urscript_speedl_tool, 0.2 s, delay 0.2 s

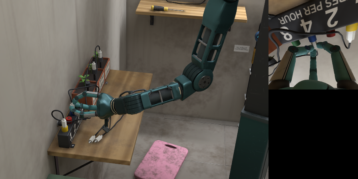R -207 853 1255, -98 5 17, -15 -73 -67, 4, tips 0 -6 147, 17 10 153, -6 3 149. Base. Camera 955, 1 53 85, 100 -2 0

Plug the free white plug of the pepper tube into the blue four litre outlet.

speedl(in_tool([0.006, -0.007, 0.001, 0.00, 0.00, 0.00]), a=5)
rq_move(248)
set_thumb([0.000, -0.087, 0.076])
set_index([0.155, 0.095, 0.180])
set_middle([-0.117, 0.067, 0.140])
set_base([0.000, 0.000, 0.00])
